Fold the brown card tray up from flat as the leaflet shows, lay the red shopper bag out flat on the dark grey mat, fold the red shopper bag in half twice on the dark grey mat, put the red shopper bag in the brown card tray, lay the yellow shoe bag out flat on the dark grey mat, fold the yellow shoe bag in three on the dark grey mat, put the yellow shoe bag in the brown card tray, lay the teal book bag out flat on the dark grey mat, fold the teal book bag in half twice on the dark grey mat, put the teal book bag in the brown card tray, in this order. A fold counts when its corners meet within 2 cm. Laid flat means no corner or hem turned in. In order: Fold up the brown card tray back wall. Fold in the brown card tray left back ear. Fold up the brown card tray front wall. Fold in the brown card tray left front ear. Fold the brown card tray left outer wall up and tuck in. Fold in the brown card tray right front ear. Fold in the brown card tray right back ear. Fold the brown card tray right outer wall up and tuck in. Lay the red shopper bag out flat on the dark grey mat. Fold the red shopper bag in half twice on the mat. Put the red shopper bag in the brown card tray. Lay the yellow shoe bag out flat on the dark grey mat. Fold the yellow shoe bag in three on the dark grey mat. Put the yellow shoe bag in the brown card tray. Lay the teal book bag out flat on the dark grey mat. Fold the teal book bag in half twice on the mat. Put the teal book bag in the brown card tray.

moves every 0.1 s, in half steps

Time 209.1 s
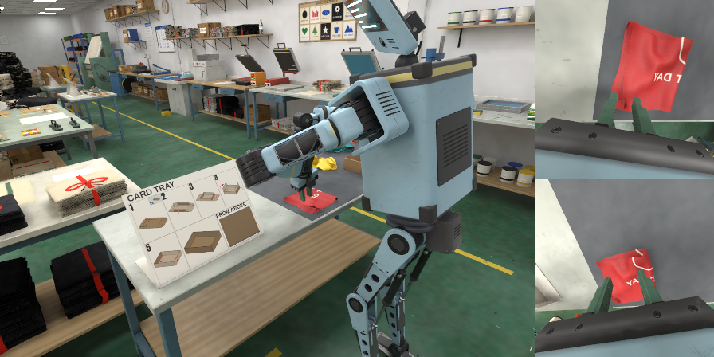C524 R531640593493598484576516563044e609587619 L530656550508596528576477560033e486589469

R568486580498498488500 L486498513481500506500
R568492582500498490500 L487500515485498505508
R570494583500500492500 L489504515485498505500
R570494581502500491500 L489502515485498505506
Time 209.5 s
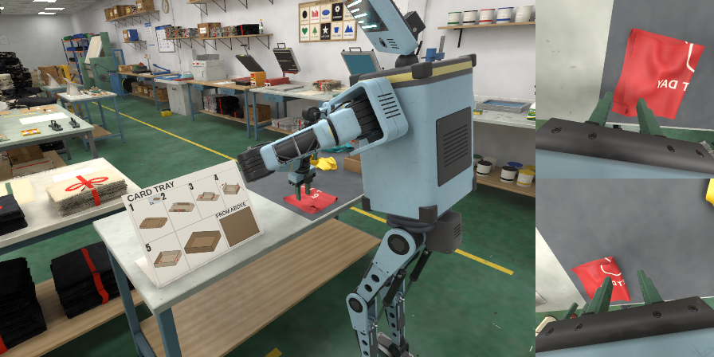C524 R546638611499599484577511563044e622585629 L528656553504599515576487563049e485589479

R570494581502500491500 L490502512485498505500
R570496583502498491500 L491504514487500505504
R572498583502498489500 L493506514488500502500
R570500579502500489500 L493506514490500502505
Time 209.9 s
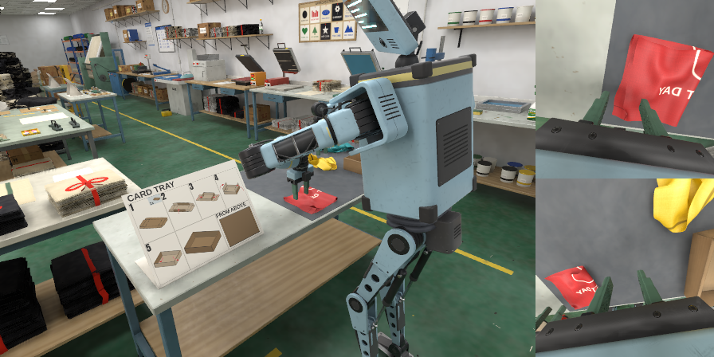C524 R562637629506599485577505564044e635583636 L526656556501600506576496564058e486590487

R570500581504500491500 L493506514490500502500
R567500578505498493500 L492506512490500502500
R542500546501498496500
L498502502498500500500
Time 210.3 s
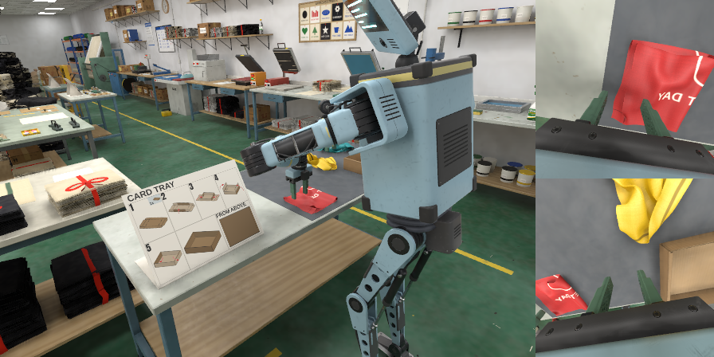C524 R574637642510599487576501564044e644580639 L525657558500600500576500564058e487590491

R500500500
hold
L502502500500500500496
L509524494502500498500
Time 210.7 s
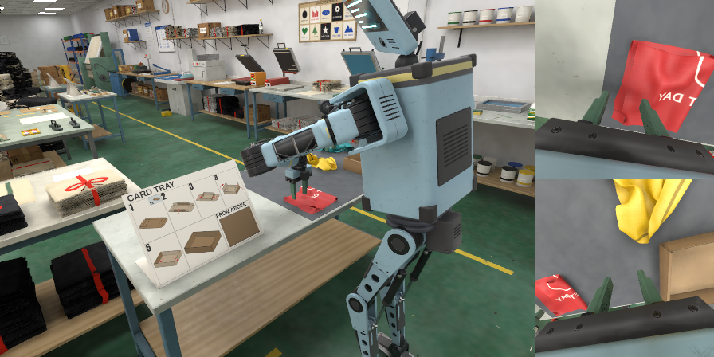C524 R573637642511599487576500564044e644580639 L524658558500600500576500565054e487591492

L516546490505500495500
L511548492
R498500498 L503540495
L500530500
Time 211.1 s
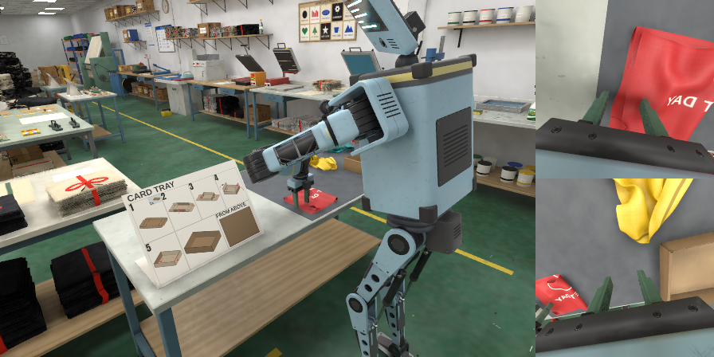C524 R573637642511599487576500565044e644580639 L526667557502600502576497565054e489595490

L500522500
L500510500
hold
L500504500
R500500500
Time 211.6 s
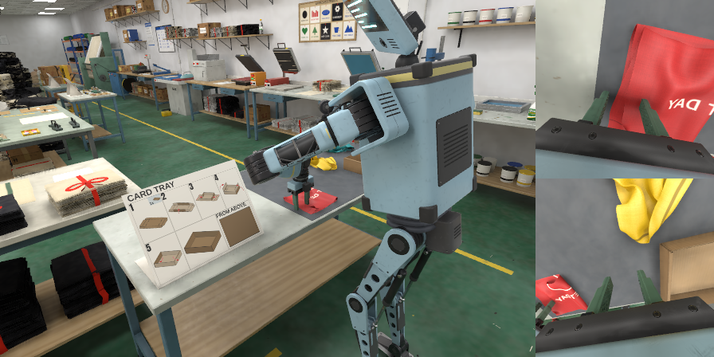C524 R573637642511599487576500564044e644580639 L527670557502600503576497564054e489596490

L500504500500500500496
L502504502e499496506
L505506503500498500492
L507506505
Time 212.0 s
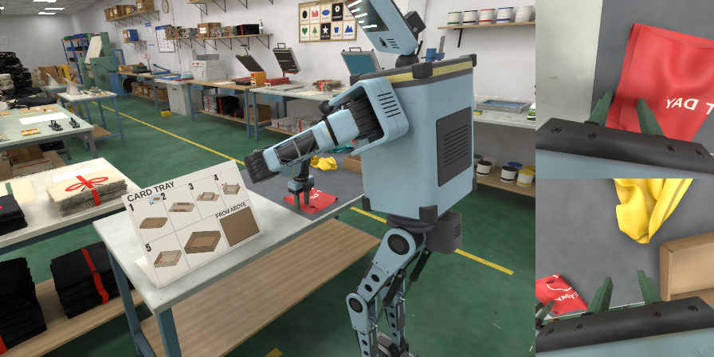C524 R573637642511599487576500564044e644580639 L527670557503600503576496564043e489596490

L505504505500500500490
L508506507500500498490
L507506505500500498490
L509506506502500498500
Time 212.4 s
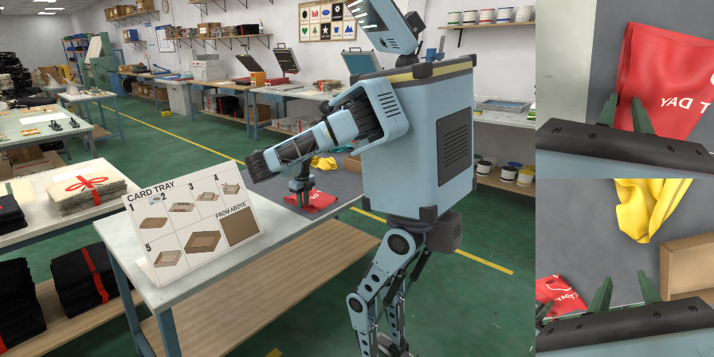C524 R573637642511599487576500564044e644580639 L529669559504600504576495565024e490596491

L508506507504500497492
L510506508505500495500
L509506506503500495491
L512506508503502495491
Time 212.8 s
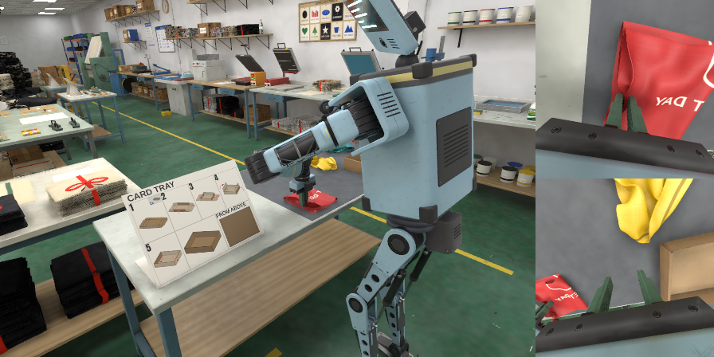C524 R573637642511599487576500565044e644580639 L530669560506600506576492565009e490597491

L512506508
L511506506502500498500
L509506504
L507506505
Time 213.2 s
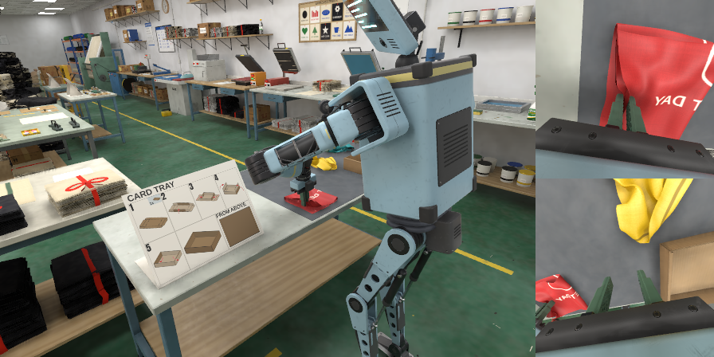C524 R573637642511599487576500565044e644580639 L531669561507600507576490564008e490597492

L507502503
L504484501498500500500
L502462502496500503495
L500448502497500505500
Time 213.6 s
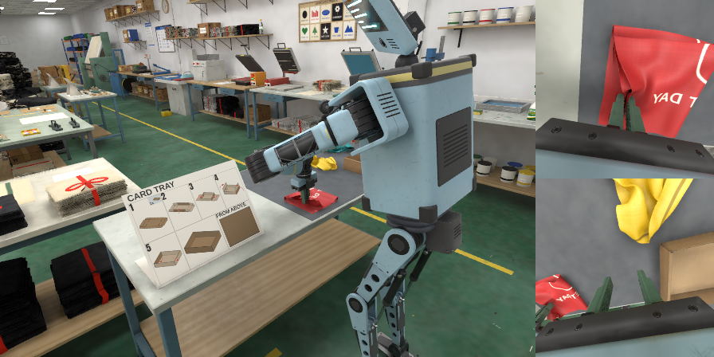C524 R573637642511599487576500564044e644580639 L532665561506600506576492565004e490596493

L502450500497500505500
L500470500496500503500
L500490500
hold
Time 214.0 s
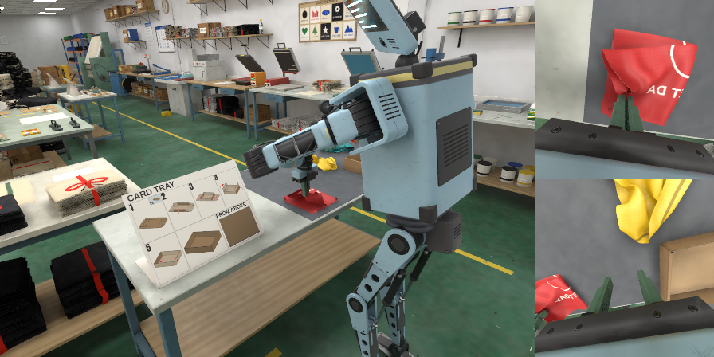C524 R573637642511599487576500564044e644580639 L532658561503600504576495565003e489593495

hold
hold
hold
L520464518
L543428538e504476560
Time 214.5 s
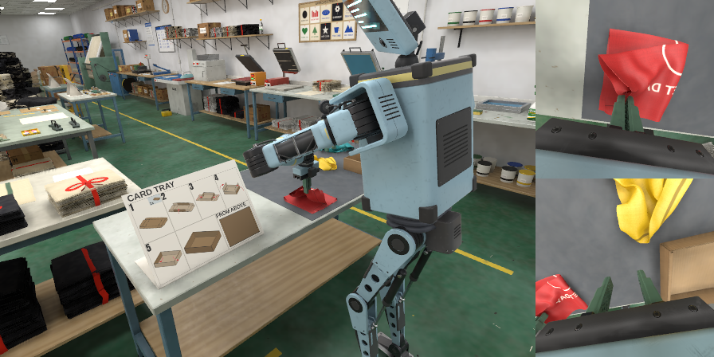C524 R573637642511599487576500565044e644580639 L533656562504600504576495565003e489593497

L550418545498500502500
L552430544
L557442549498500500500
L562454552498500500500
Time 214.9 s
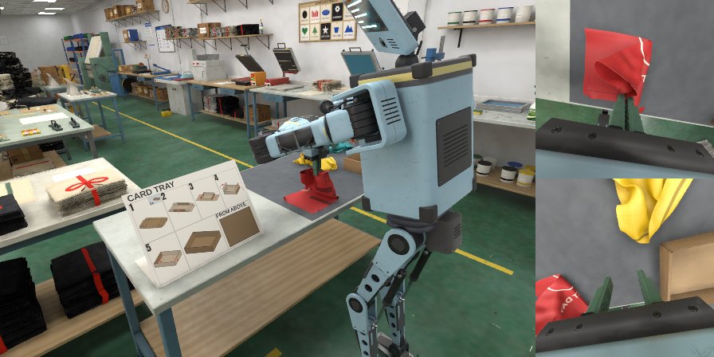C524 R573637642511599487576500565044e644580639 L547638574502600503576496565003e493588513

L569472559
L572492563498500502500
L572516561e561504577
L567536558500500502500
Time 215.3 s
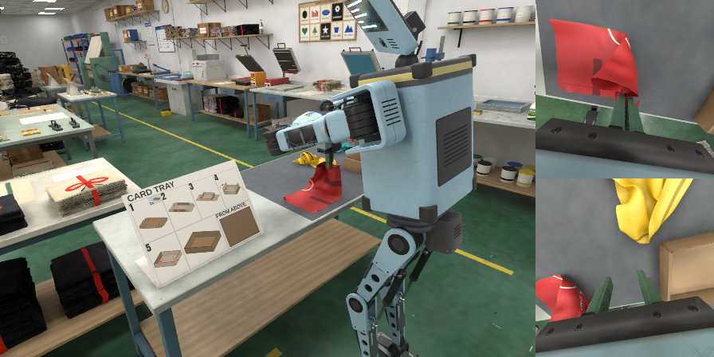C524 R573637642511599487576500564044e644580639 L563639587501600501576499565003e505588532

L562552552500500502500
L559564549
L553574546
L547576541500500502500
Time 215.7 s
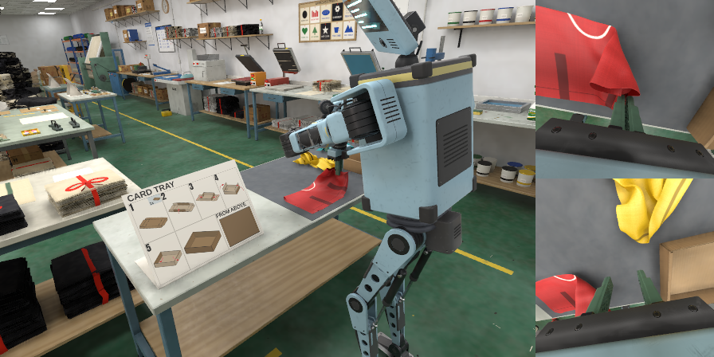C524 R573637642511599487576500564044e644580639 L575653598500600500576500565003e520594542

L540570535
L532564528
L525552521
L517540515500502500510e531508510
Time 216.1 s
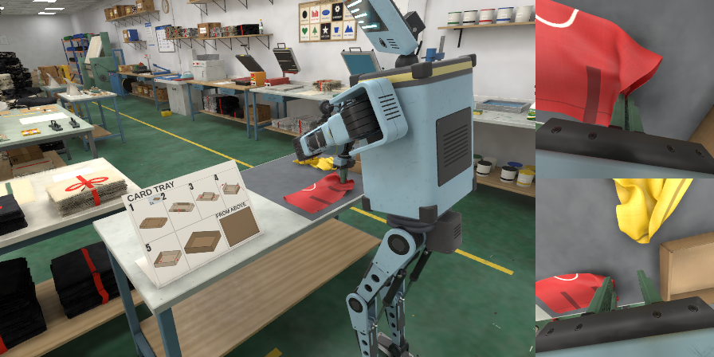C524 R573637642511599487576500565044e644580639 L582664603499600500576500565003e532600545

L510522508500500500506
hold
hold
hold
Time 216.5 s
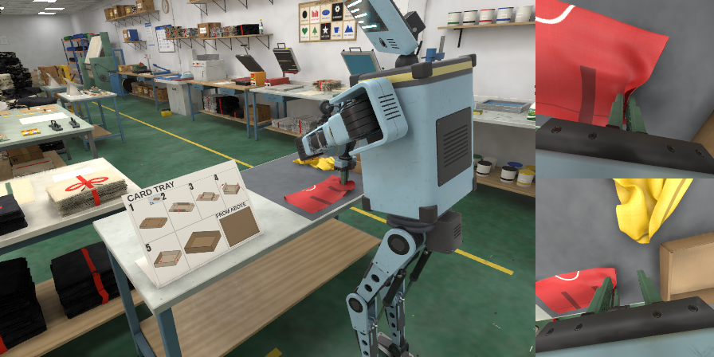C524 R573637642511599487576500564044e644580639 L583667604499600500576501565007e534600546

hold
L500500500500500500506
hold
L500500502
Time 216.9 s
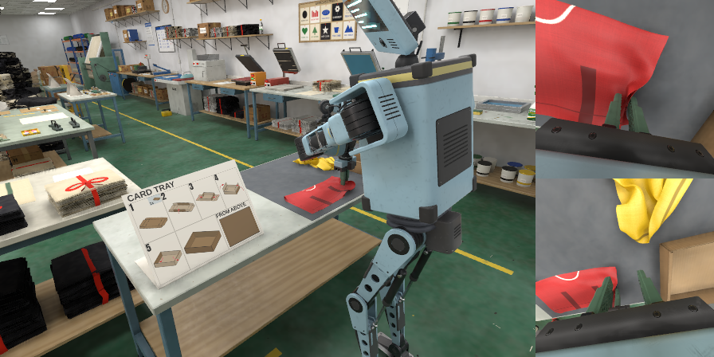C524 R573637642511599487576500564044e644580639 L583667604499600500576501565013e534600546

hold
L502500502
L510500508
L520502518500500500503
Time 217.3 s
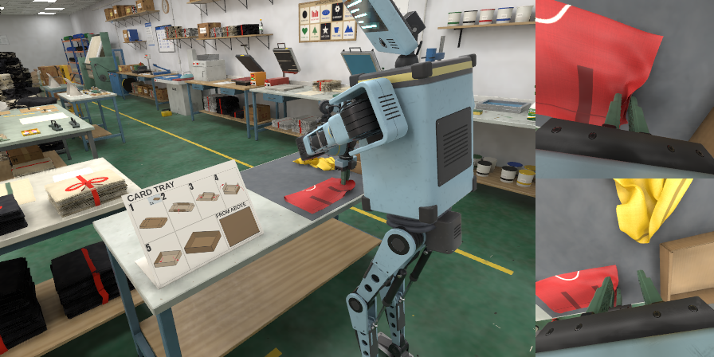C524 R573637642511599487576500564044e644580639 L584667606499600500576501565013e535600547

L525504521
L524500519500502500507
L515476511
L505448503502500500507
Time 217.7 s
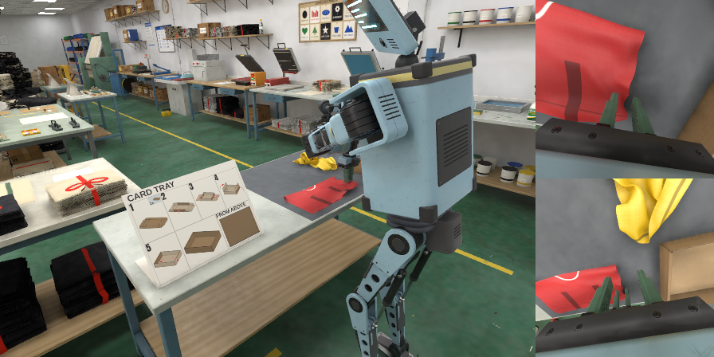C524 R573637642511599487576500564044e644580639 L589664609499600500577501564030e541598550

L498436500
L498438500
L500462500
hold
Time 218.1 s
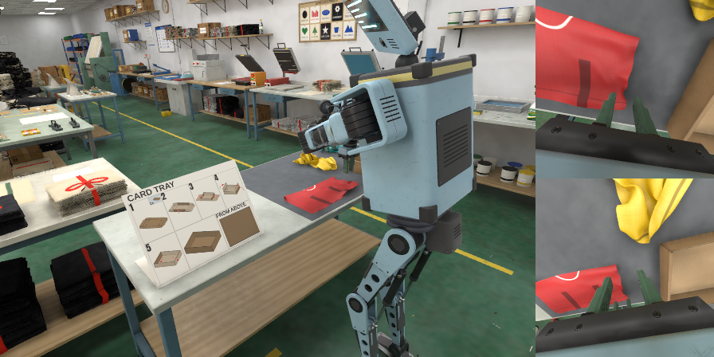C524 R573637642511599487576500564044e644580639 L588653609500600501576500565030e538594551

hold
L500500500
R502500498502500500486 L494500493500502500490e492494500
R504506481 L472498463503508504500e451496482
R508512461503500504475 L447496429508512509489
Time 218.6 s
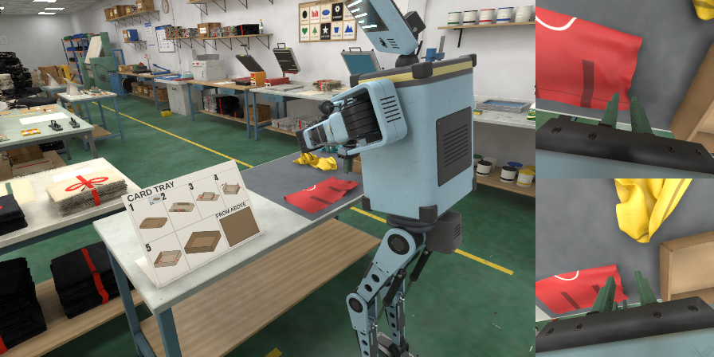C524 R574638641511599488576500564030e645581639 L586653606498600502578500562020e533593549

R511516453505500503500 L435494411508516511500
R511512453505500503491 L432494410508518511496
R510516451503500505500 L433498412508518511500e414492438
R508518449503500505495 L433502412508518511495e421488437
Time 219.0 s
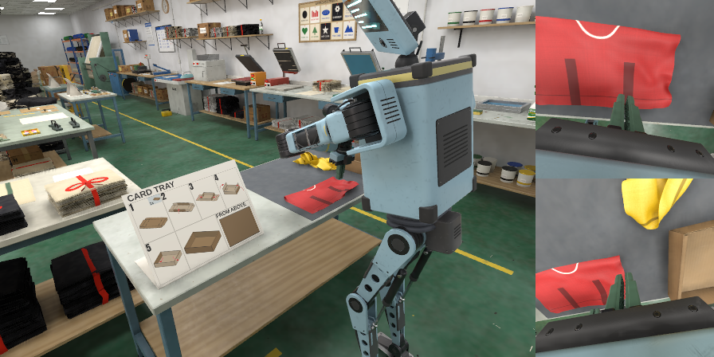C524 R576641631508599491576500565005e649584639 L573652589492599509584502554004e513593537

R502520442502500508500 L432508416507522513500e429488433
R498522431500502510500 L430516417507524513500e434488428
R492526424500502512500 L430524421505526513500e439488425
R489528418499500515500 L429530423505526513500e445488422
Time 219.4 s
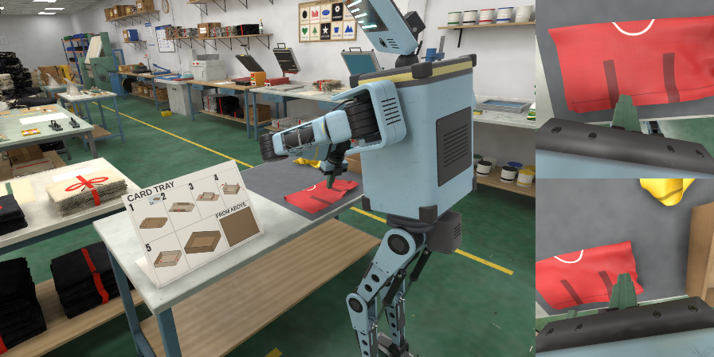C524 R576645617501600492577504564000e651588637 L558655571485597517592507539000e498591521

R486528415497500517500 L427532423505528513500e448486415
R488526421499500516500 L434528428502526512500e456486417
R492514453500500510500 L460516457502516508500
R499506484 L487506486
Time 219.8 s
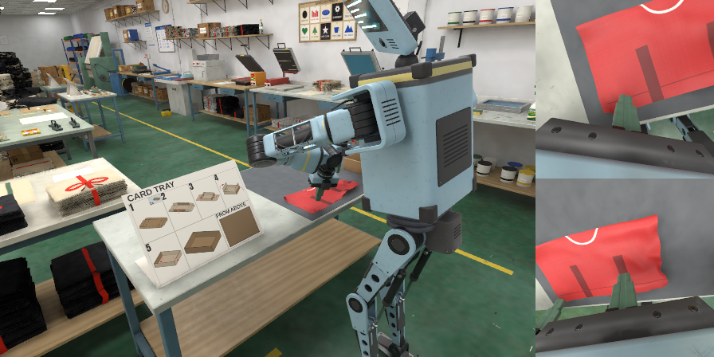C524 R573651600490599492576513564000e650595635 L543661555480595523597515521000e489588505

hold
R500500502
hold
hold
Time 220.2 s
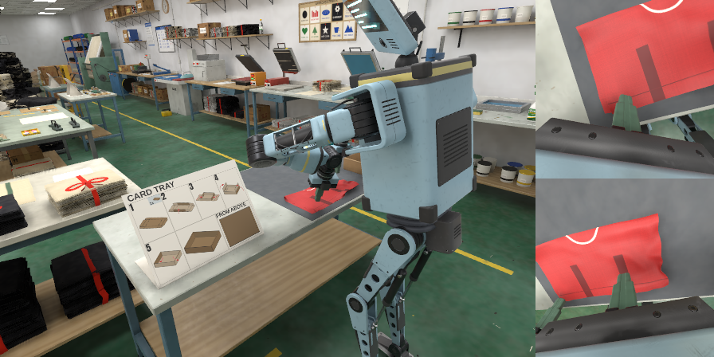C524 R573651600489599492576514564000e650595635 L542661555480595524597516520000e489588505

hold
hold
hold
L498512498
L495524497
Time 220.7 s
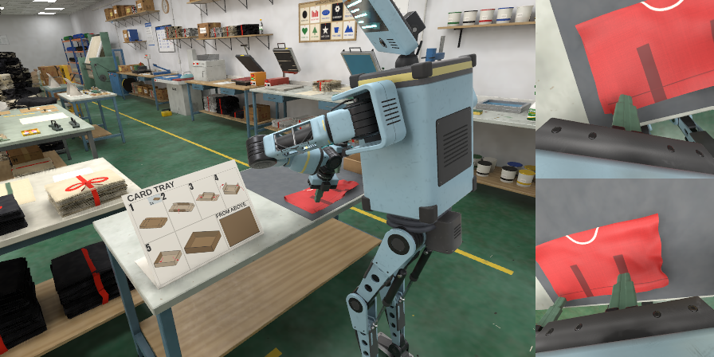C524 R573651600489599492576514564000e650595635 L542662555480595524597516520000e489589505

L493528497
L494526499
L496522499
L498516498
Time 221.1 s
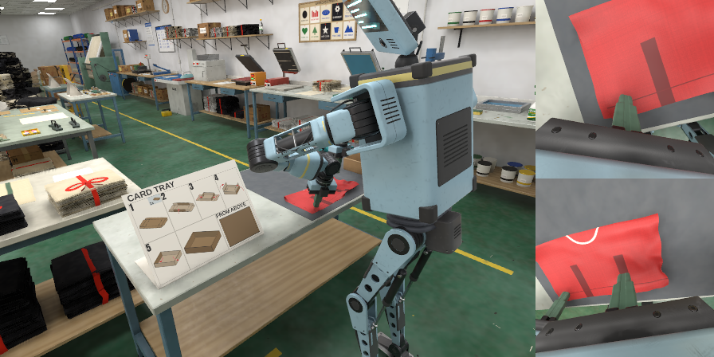C524 R573651600489599492576514564000e650595635 L541668554480595524597516520000e490591503

L498508500
hold
hold
L495502497
L491504494
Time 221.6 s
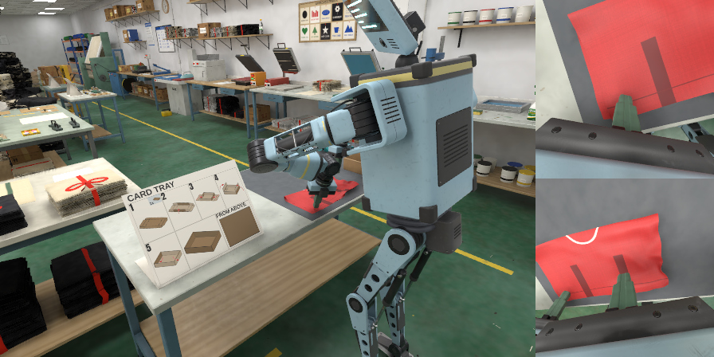C524 R573651600489599492576514564000e650595635 L541669554480595524597515520000e490592502

L486504493
L484502493
L486504493
L488504492e495492495
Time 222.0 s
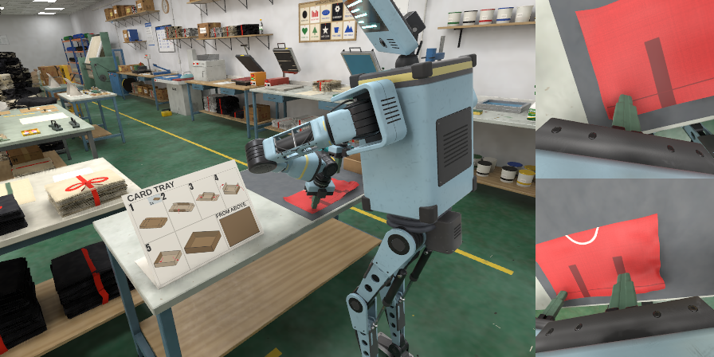C524 R573651600489599491576514564000e650595635 L538669553480595524597515520000e489591500

hold
hold
hold
hold
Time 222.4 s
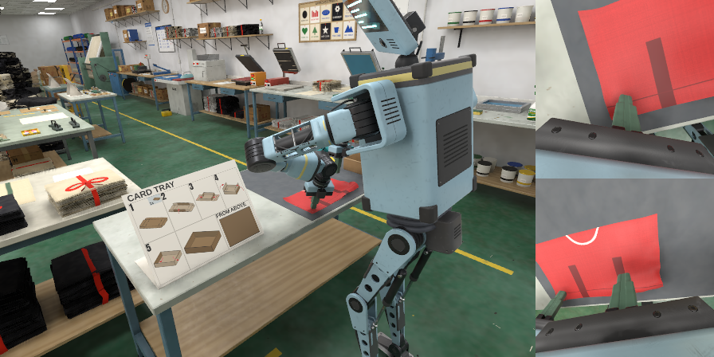C524 R573651600489599491576514564000e650595635 L538669552480595524597515520000e488590500

hold
hold
hold
R496496531493500485500 L496476499
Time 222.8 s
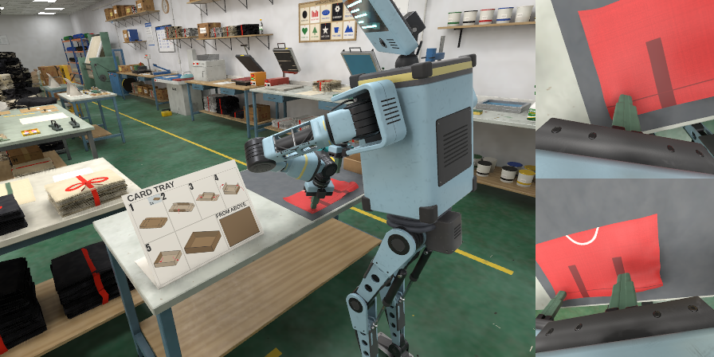C524 R573651600491599491576513564000e650595635 L538668552480595524597515520000e488590500

R492492561488500472510 L501452504500498500510
R491492565486498470500 L523446530500492498500
R497498554483498475517 L546456554499484496514e523498571
R500500551483498477500 L561460567501480494500e534504587
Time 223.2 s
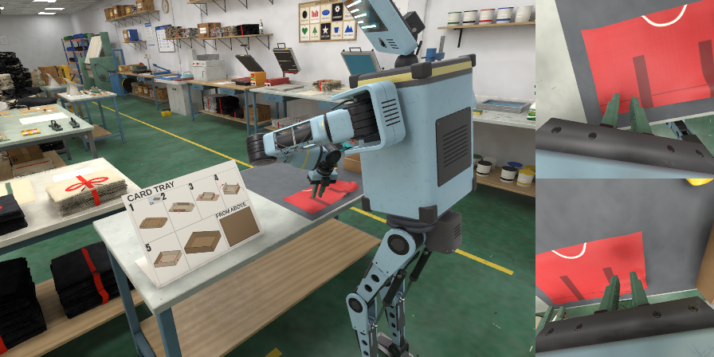C524 R572650614511597479577505563019e643591635 L544657560480595523595513528019e490587507

R500498549483498479508 L566462572500480492509e543506587
R501502543486498480500 L564470574500480492500e550510584
R499500537488498482507 L564474574501480494506e555510578
R501504526489500486500 L566484574503480495500e562514573
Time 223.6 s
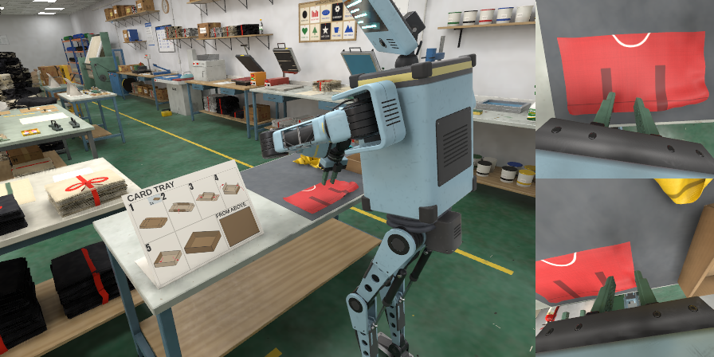C524 R572650623526591469577501564034e635589634 L559651576482596520590508542034e500589525

R506508517492500491506 L567492578503482495506e568516570
R508514507497500495500 L567504578505482497500e573518565
R508516498497500496505 L567512578505482497505e578518559
R509514496 L567514578505484497500e581514555
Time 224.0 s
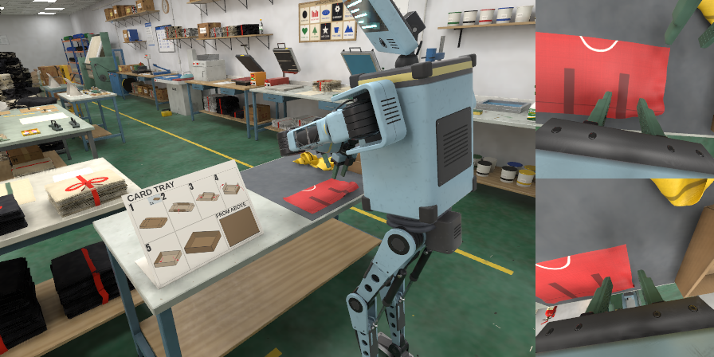C524 R573653624529589465577500564045e633590633 L574652594482596520584504555045e517593540

R509514496500500498505 L567514578506484499505e586512550
R509516496 L568516580508484498500e591510544
R507514496498500498500 L563514575508484498500e587506537
R506508499 L538510545
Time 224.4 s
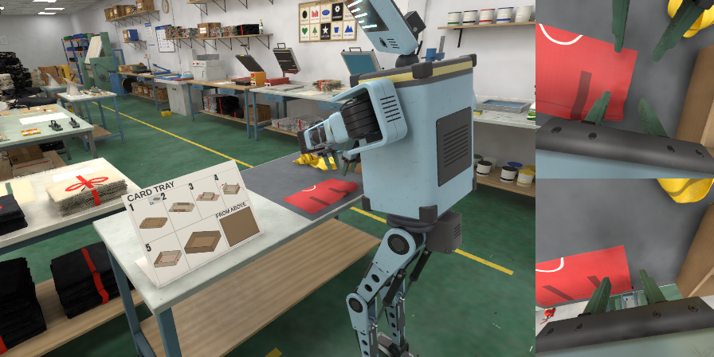C524 R575656623530588464577500564050e634591632 L588655609480596522576501564050e536595550

L513504516502498500500
hold
R498500498
hold
